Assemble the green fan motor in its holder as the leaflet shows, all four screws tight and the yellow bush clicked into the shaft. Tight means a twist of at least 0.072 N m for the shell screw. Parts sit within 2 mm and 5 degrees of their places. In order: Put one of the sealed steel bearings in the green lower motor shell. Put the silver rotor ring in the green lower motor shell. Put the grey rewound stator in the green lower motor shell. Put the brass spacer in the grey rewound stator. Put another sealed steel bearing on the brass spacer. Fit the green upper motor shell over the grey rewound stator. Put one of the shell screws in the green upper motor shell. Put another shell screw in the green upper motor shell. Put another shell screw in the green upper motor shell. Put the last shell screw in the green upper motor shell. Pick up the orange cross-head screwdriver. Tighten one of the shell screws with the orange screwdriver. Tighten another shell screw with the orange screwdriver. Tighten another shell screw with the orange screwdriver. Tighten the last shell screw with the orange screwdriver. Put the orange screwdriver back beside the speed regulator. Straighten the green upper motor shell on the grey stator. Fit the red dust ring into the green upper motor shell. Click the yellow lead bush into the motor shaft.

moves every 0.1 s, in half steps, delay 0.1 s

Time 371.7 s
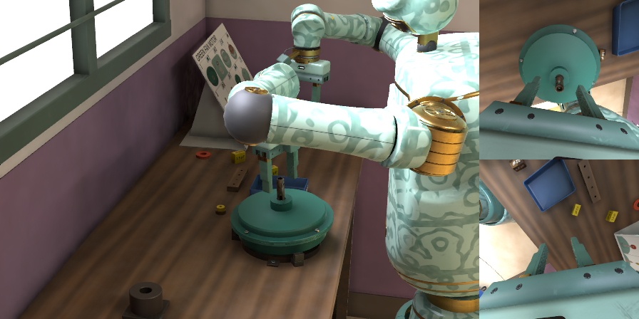C522 R541658718500600500413500549046e596618763 L524670632509599507567489574070e506606558

L506546502
L504534501
L504526501
L503514503
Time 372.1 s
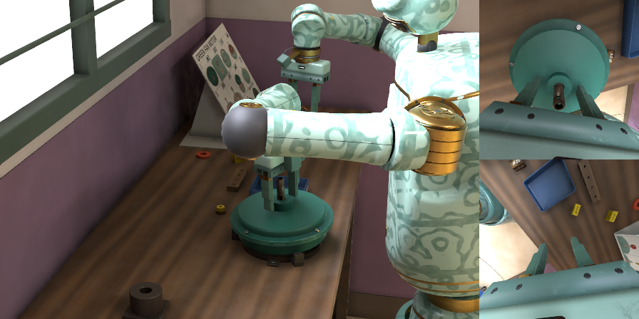C522 R542657718500600500413500549046e596618763 L525680633509599507567489574070e505613560

L501506501
hold
hold
L500498500500500500460
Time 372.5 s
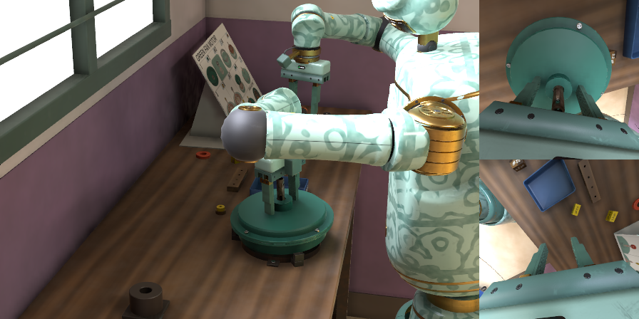C522 R542658718500600500413500549046e596618763 L526681633509599507567489574070e505615560

L500498500500500500460
L500498500500500500460
L501498501500500500490
L503498500500500500490
L503498500500500500490
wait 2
L503494500
L501490499500502500500
